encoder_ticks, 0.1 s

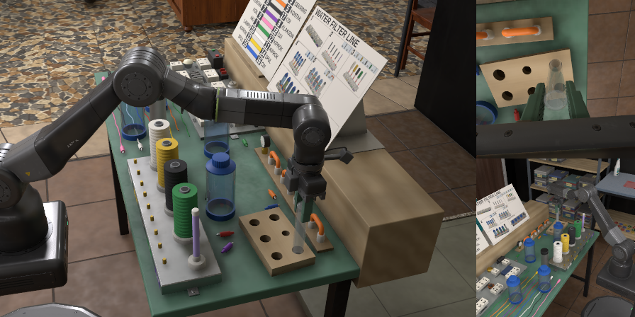R joints 15 59 35 0 86 -19, 722 -238 144, 1 0 -100, 7 -100 0, 27. Torso joints 395. Base. Camera 330 -1165 957, 21 80 -56, 97 -23 2
2213,2715,2448,2051,3025,1836,27,395,0,0,2048

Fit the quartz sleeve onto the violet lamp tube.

2213,2705,2427,2051,3055,1836,24,395,0,0,2048
